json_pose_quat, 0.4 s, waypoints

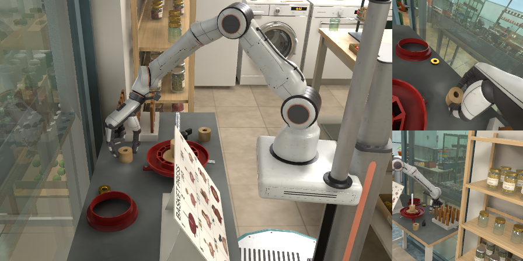R 677 -23 38, -13 20 -97, 84 55 0, 27, tips 21 33 176, 22 101 178, 9 62 103, -14 57 91, -30 56 83. Base. Camera 306 1253 870, 7 -87 -49, -100 -10 2
{"arm": {"position": [0.677, -0.023, 0.038], "rotation": [0.105, -0.471, -0.874, -0.057], "gripper": 0.027, "thumb": [0.021, 0.033, 0.176], "index": [0.022, 0.101, 0.178], "middle": [0.009, 0.062, 0.103], "ring": [-0.014, 0.057, 0.091], "little": [-0.030, 0.056, 0.083]}, "base": [0.000, 0.000, 0.000]}

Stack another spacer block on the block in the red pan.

{"arm": {"position": [0.677, -0.023, 0.087], "gripper": 0.011, "thumb": [0.023, 0.051, 0.172], "index": [0.024, 0.083, 0.174], "middle": [0.009, 0.061, 0.096], "ring": [-0.014, 0.057, 0.085], "little": [-0.029, 0.057, 0.077]}}
